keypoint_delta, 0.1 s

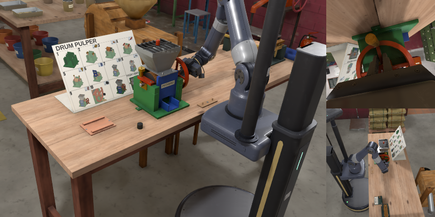R 105 685 1443, -70 41 -58, 66 6 -75, 15. Base. Camera 775, 3 51 86, 100 -6 0

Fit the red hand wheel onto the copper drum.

R500500500490500510508501489 B500500500
